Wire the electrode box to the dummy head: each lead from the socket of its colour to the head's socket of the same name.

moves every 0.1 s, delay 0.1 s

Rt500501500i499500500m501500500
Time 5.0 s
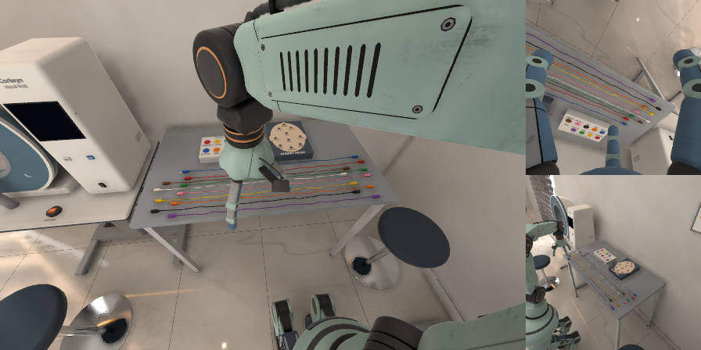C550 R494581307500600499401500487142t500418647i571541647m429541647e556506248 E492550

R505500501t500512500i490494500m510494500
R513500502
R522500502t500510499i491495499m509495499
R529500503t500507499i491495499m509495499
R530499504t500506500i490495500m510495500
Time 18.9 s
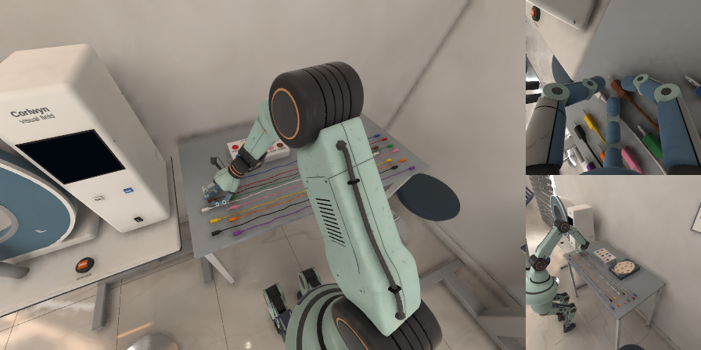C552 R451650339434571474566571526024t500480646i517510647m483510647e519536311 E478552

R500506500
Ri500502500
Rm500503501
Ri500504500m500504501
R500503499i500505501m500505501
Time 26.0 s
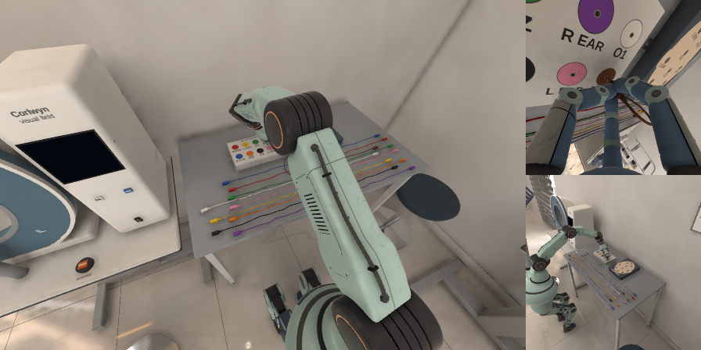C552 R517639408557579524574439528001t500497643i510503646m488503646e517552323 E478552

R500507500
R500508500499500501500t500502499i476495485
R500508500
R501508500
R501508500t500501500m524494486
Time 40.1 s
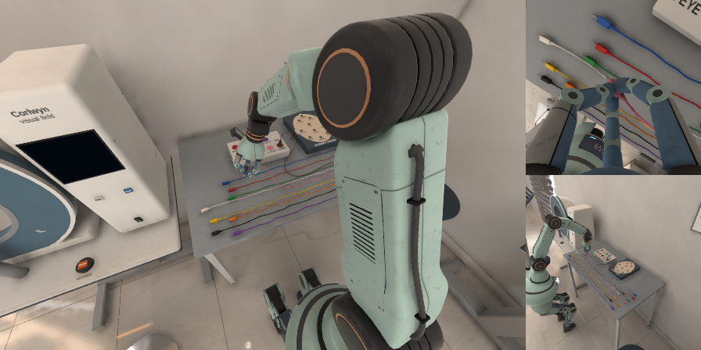C552 R485629357477597488591525532003t500496645i511504646m489504646e530521298 E478552

R510495530506501482500
R510496530506502482500i477494486m523494486
R511497531506502482500t500506496
R512498531505501482500
R511500530505501482500t500506497
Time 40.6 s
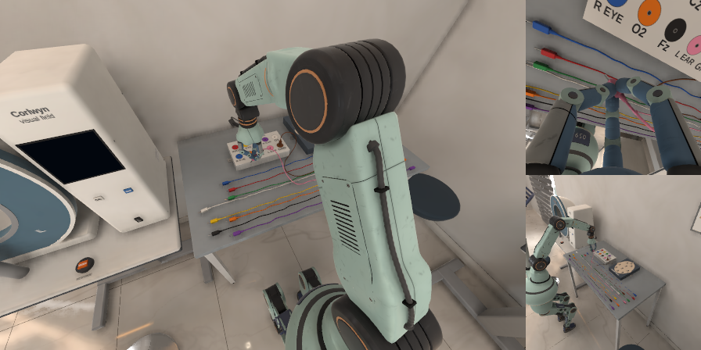C552 R491627374510599499595491531003t500496644i511505647m489505647e524528304 E478552

R511501530506501482500t500505497m524494486
R512502530506501483500
R512503530506501483500m524494485
R511505528506501483500
R511506526505501484500t500505498i476494486
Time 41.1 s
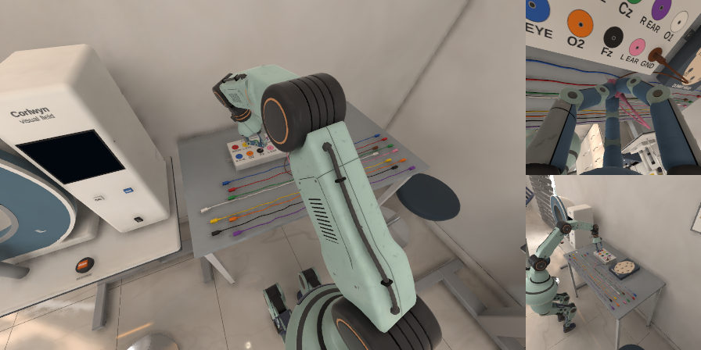C552 R498627389538592508588461527003t500496644i511505647m489505647e516541314 E478552

R510507522505501486500
R509509519504501487500
R508511515503501490500t500504497i476494485
R507512513503500493500
R506510508502500496500t500504498
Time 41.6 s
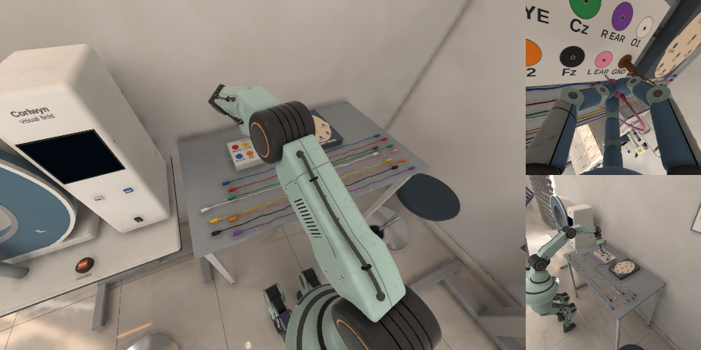C552 R504631402561578513576438520003t500496644i511505647m489504647e510557322 E478552

R504509504
R502506502t500504498
Rm525495485
hold
Rt500503499
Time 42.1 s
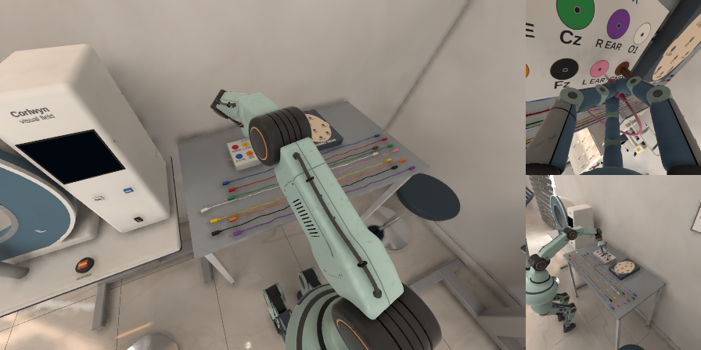C552 R506634404563577514574436520003t500496644i511505646m489504647e509561324 E478552

hold
R499503500500500499500i475494485
R499506499
R499507499
R500506500
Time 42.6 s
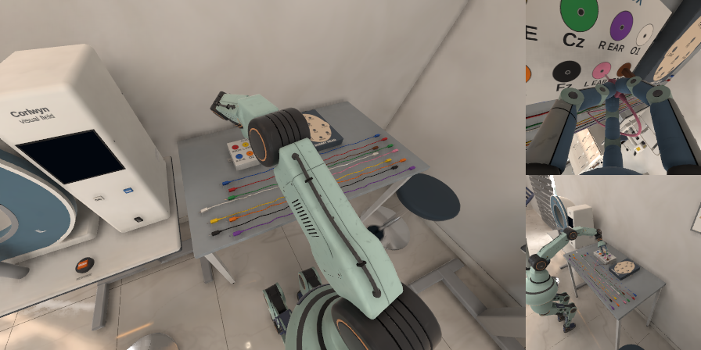C552 R505636404563576514574435519003t500495645i511505646m489504647e509562324 E478552

R500506500
R500506500t500502499
R500506500
R500506500
R500506500m525495484
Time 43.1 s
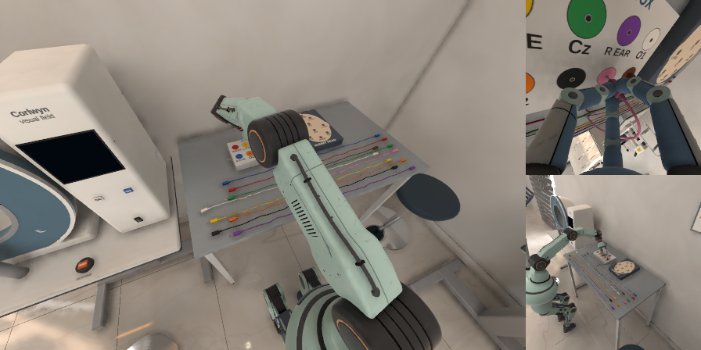C552 R505639404563576514573435520003t500495645i511505646m489505647e509563324 E478552

R500506500
R500507500
R500508500499500500500i475494484
hold
hold
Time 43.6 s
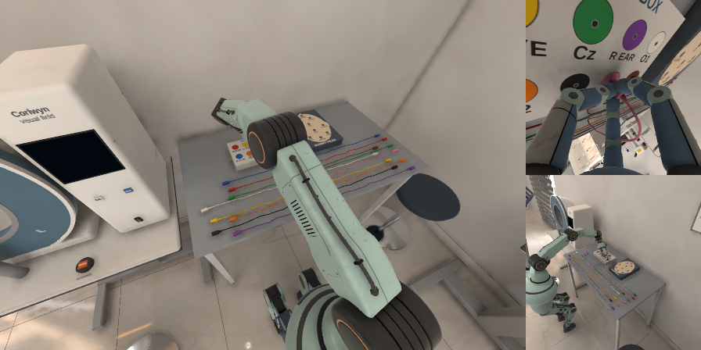C552 R505641404564576514573435520003t500496644i511506647m489506646e508564325 E478552

R501504500
Ri475493485
hold
R500504500
R500505500
R500506500
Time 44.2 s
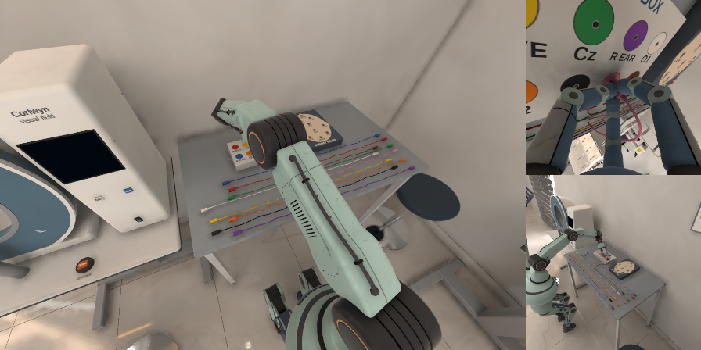C552 R505641404564576514573435520003t500497644i511506646m489506646e508565325 E478552

R501506500
hold
hold
R500501500
R500497500
hold
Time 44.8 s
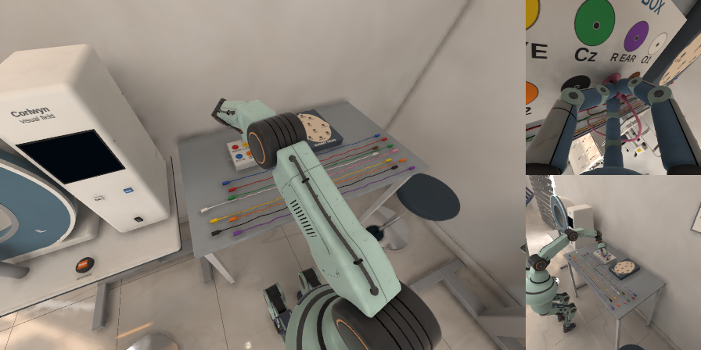C552 R505642404564576514573435520003t500497644i511506646m489506646e508565325 E478552

R500498500
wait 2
Rt500501499i487496493m513496493
Rt500501500i500500501m501500500
Rt500498500i502501500m498501500
Rt500496500i503503500m497503500
R500500500t500487500i507505499m493505499
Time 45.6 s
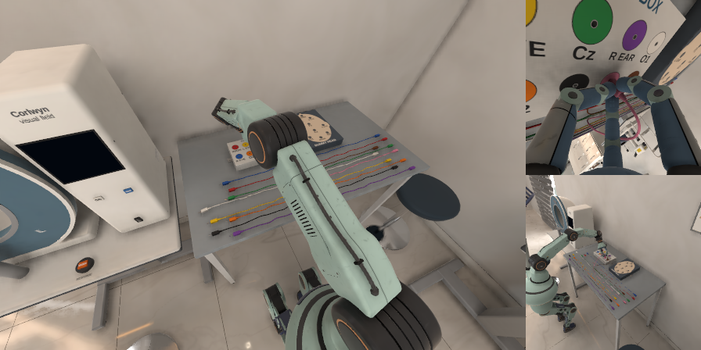C552 R505641404563576514573435520005t500495645i512505647m488505647e508564325 E478552

Rt500487501i507506499m493506499
Ri503503500m497503500
Rt500496501
R500499500t500498501i498499501
R500498500i499499500
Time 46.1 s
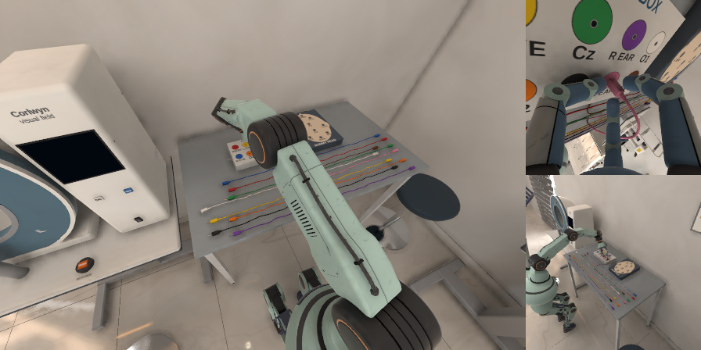C552 R505641404563576514573435520024t500482646i518511646m482510646e508564325 E478552

R499496500t500498501
R497494499
R494491497m501500500
R490489494500500501500
R486489489499499504500
